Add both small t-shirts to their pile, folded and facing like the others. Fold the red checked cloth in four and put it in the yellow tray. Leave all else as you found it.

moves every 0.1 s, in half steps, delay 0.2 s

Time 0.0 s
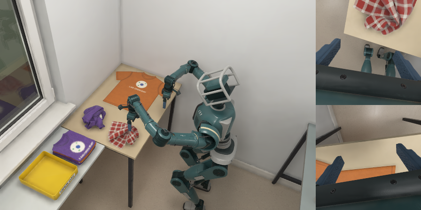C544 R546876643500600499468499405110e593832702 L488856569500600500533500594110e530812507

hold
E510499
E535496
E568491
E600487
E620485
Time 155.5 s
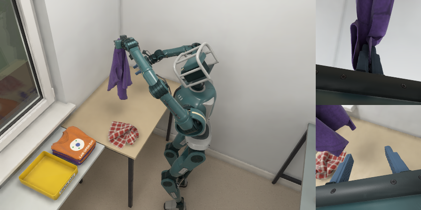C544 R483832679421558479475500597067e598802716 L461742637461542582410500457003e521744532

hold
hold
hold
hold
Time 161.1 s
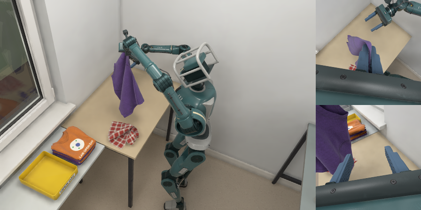C544 R464829685434534433429500570067e576808716 L473760633489574566599506510003e526742543

hold
hold
hold
hold
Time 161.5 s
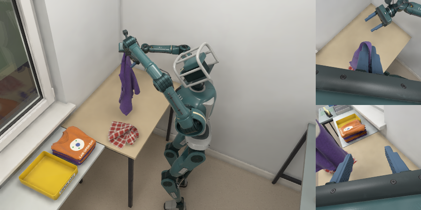C544 R464829685434534433429500570067e576808716 L473760634488574566599506511003e526742543

hold
hold
hold
hold
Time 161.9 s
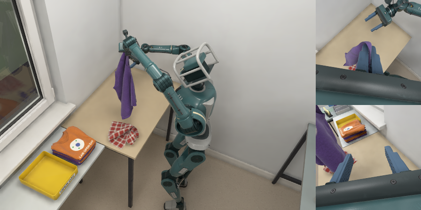C544 R464829685434534433429500570067e576808716 L473760634488574566599506511003e526742543

hold
hold
hold
hold
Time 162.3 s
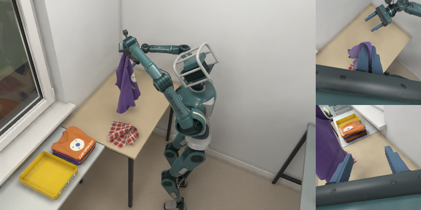C544 R464829685434534433429500570067e576808716 L473760634488574566599506511003e526742543

hold
hold
hold
hold
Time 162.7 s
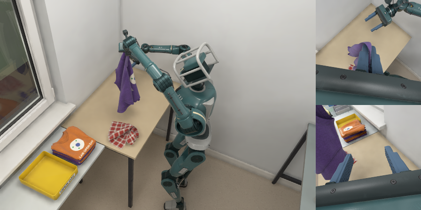C544 R464829685434534433429500570067e576808716 L473760634488574566599506511003e526742543

hold
hold
hold
hold
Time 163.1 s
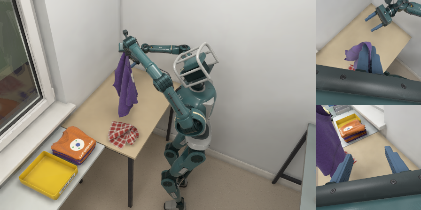C544 R464829685434534433429500570067e576808716 L473760634488574566599506511003e526742543

hold
hold
hold
hold
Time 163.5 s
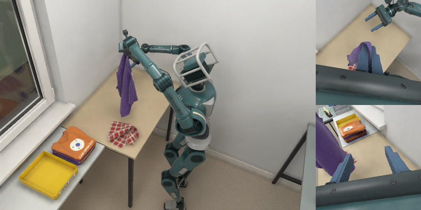C544 R464829685434534433429500570067e576808716 L473760634488574566599506511003e526742543

hold
hold
hold
hold
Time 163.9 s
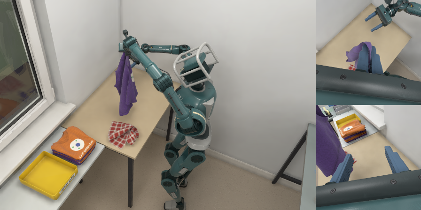C544 R464829685434534433429500570067e576808716 L473760634488574566599506511003e526742543

hold
hold
hold
hold
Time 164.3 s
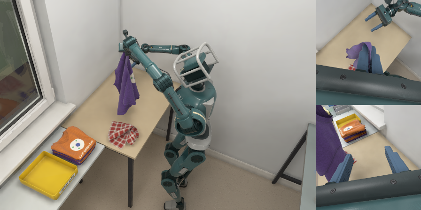C544 R464829685434534433429500570067e576808716 L473760634488574566599506511003e526742543

hold
hold
hold
hold
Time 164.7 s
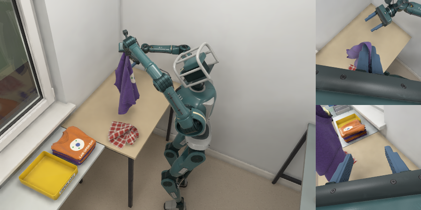C544 R464829685434534433429500570067e576808716 L473760634488574566599506511003e526742543

hold
hold
hold
hold
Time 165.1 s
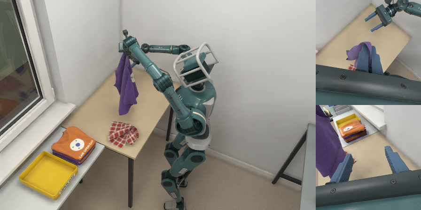C544 R464829685434534433429500570067e576808716 L473760634488574566599506511003e526742543

hold
hold
hold
hold
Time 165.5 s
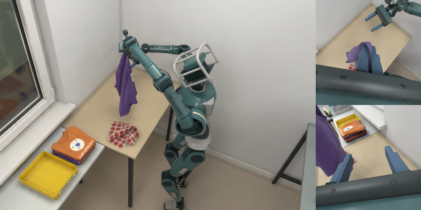C544 R464829685434534433429500570067e576808716 L473760634488574566599506511003e526742543

hold
hold
hold
hold
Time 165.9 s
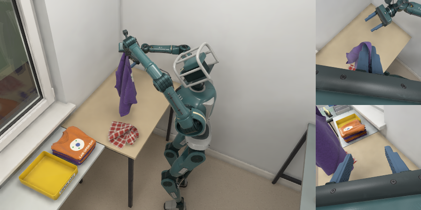C544 R464829685434534433429500570067e576808716 L473760634488574566599506511003e526742543

hold
hold
hold
hold
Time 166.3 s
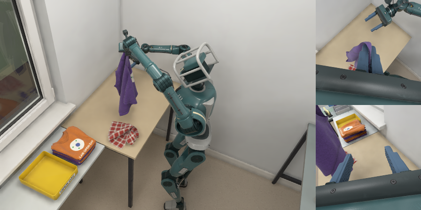C544 R464829685434534433429500570067e576808716 L473760634488574566599506511003e526742543

hold
hold
hold
hold
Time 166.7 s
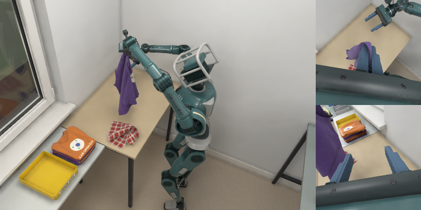C544 R464829685434534433429500570067e576808716 L473760634488574566599506511003e526742543

hold
hold
hold
hold
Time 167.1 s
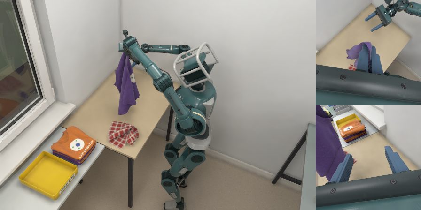C544 R464829685434534433429500570067e576808716 L473760634488574566599506511003e526742543

hold
hold
hold
hold
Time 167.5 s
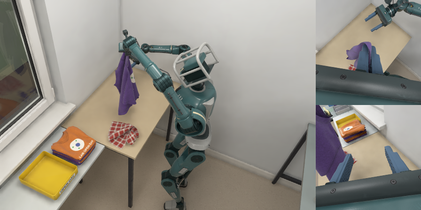C544 R464829685434534433429500570067e576808716 L473760634488574566599506511003e526742543

hold
hold
hold
hold
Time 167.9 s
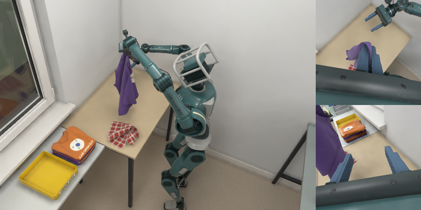C544 R464829685434534433429500570067e576808716 L473760634488574566599506511003e526742543

hold
hold
hold
hold
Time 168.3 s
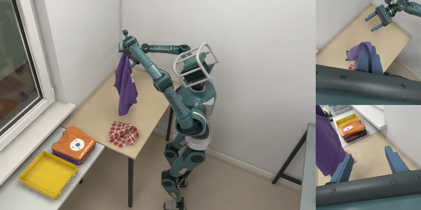C544 R464829685434534433429500570067e576808716 L473760634488574566599506511003e526742543

hold
hold
hold
hold
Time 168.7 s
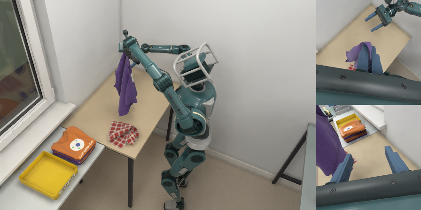C544 R464829685434534433429500570067e576808716 L473760634488574566599506511003e526742543

hold
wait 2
L501500497496510506500
L504502494495520513500
L504502494494522516500
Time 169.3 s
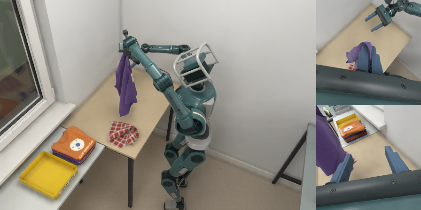C544 R464829685434534433429500570067e576808716 L473760634488574566599506511003e526742543

L504502494494522516500
L505502496494524516500
L505502496495524518500
L504502494495522518500
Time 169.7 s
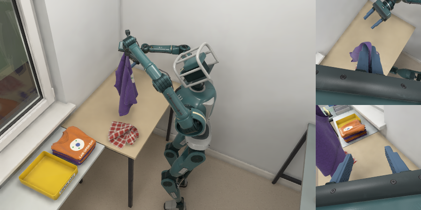C544 R464829685434534433429500570067e576808716 L474760632490576564598517495003e525742542

L506502493494522516500
L504502494494524516500
L504502494494524516500
L504502494494522516500
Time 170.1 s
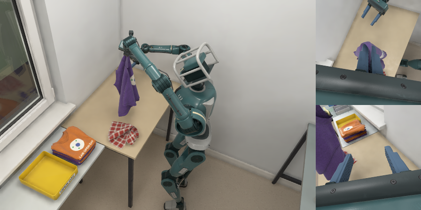C544 R464829685434534433429500570067e576808716 L475761631491577563594527479003e524743542

L505500496494522516500
L505502496494522516500
L505502496494522516500
L505502496495524518500
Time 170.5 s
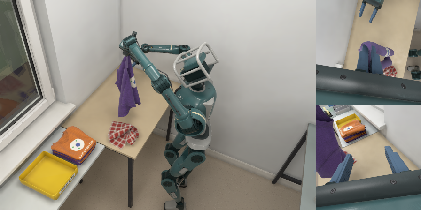C544 R464829685434534433429500570067e576808716 L476761630493579560585537462003e524743541

L505502496497524517500
L505502496496524515500
L503502497496524515500
L504502498498524514500
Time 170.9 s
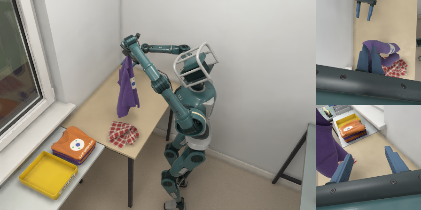C544 R464829685434534433429500570067e576808716 L477762629493581558570546445003e523743541

L505502496498524514500
L505502496498524514500
L505500496498524516500
L503502497498524516500
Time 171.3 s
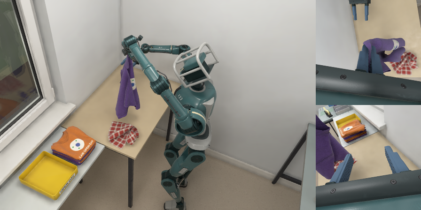C544 R464829685434534433429500570067e576808716 L478762628495582557553551432003e522744540

L503502497498524514500
L505502498496524515500
L505500498497524517500
L505500496498524514500
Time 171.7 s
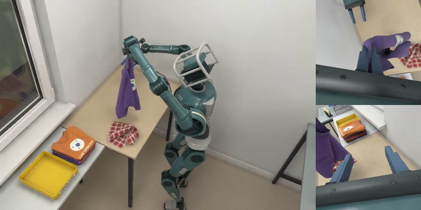C544 R464829685434534433429500570067e576808716 L478763628496582557534555424003e521744539

L503502497498524514500
L503502497498524516500
L504502498498524514500
L505500498498524514500e503498501
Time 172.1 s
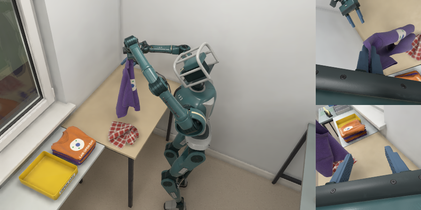C544 R464829685434534433429500570067e576808716 L479763627497583556513556418003e521745538

L504502498496524515500
L503500497497524517500
L503502497498522514500
L503500497500514509500
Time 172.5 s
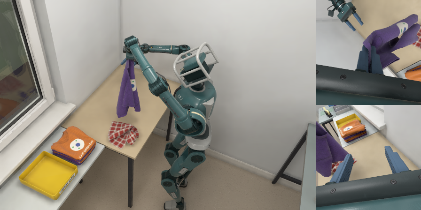C544 R464829685434534433429500570067e576808716 L480763626497584555491554416003e521745538

L502500499
hold
hold
hold
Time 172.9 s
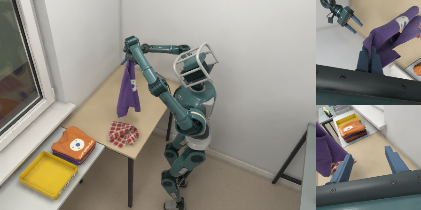C544 R464829685434534433429500570067e576808716 L481764626497584554479552418003e520745537

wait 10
R505504496500490500500 L504498498500508504500
R510510489497480499500 L505498496501516506500
R512514488496476500500 L506498495501518508500
R510514489496476502500 L506498495501518508500
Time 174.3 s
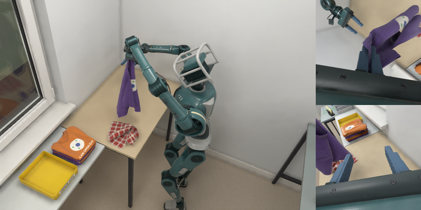C544 R464829684437534430426500567067e575808716 L481763626498584554474552418003e520745537

R510512489496476502500e472504495 L507498497500518509500
R512512488496478500500 L507500497500518509500
R510512489497478499500 L506500495501518508500
R510514489497476499500 L506498495501518506500
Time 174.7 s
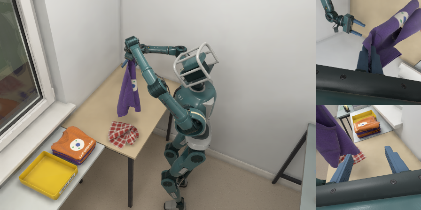C544 R467832682450531419415501553067e570810715 L483763625500584555460550423003e519745535

R510514489496476502500 L506498495501518506500
R511514491496478502500 L507498497501520508500
R512512488498478501500 L509498496500520509500
R512510488497476499500 L508498494500518509500
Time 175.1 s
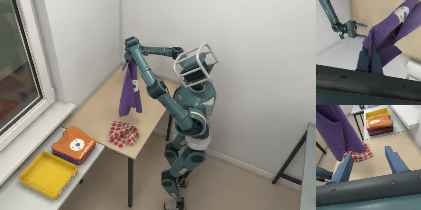C544 R469835680463529412408502539067e563812714 L484763624502583555449549429003e518746534

R510512489496476500500 L506498495501518508500
R510512489496478502500 L506498495501518508500
R510512489498478501500 L507498497501518508500
R513512490498476501500 L509498496501518506500
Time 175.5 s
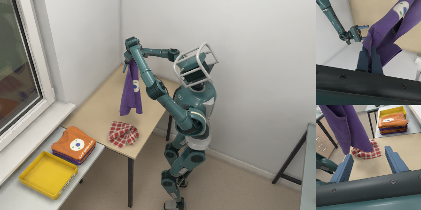C544 R472838677481526405402502520067e556815711 L486762623505583555435545438003e517747533

R510512489496476500500 L506498495499518507500
R510512489496476500500 L505498496500518509500
R510512489498476501500 L507498497501518508500
R512512488498478501500 L508498494501518508500
